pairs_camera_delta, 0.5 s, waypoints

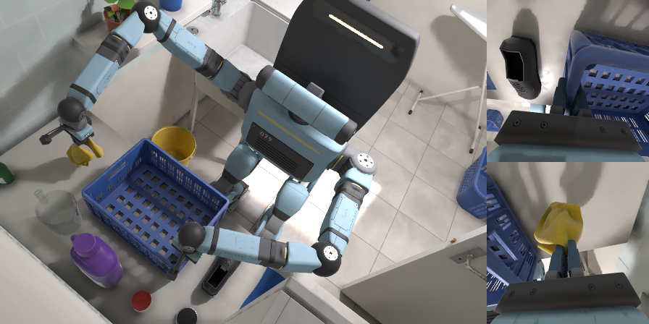R -566 -80 1169, -27 44 85, -78 -62 7, 6. L -179 293 1089, -20 50 84, -80 -58 15, 10. Camera 2107, 20 -50 -84

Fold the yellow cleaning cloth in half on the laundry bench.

R: position x=+0 y=+0 z=+0 grip=-1 | L: position x=+0 y=+0 z=+0 rotation rx=+0.1 ry=+0.0 rz=-0.1 grip=-10
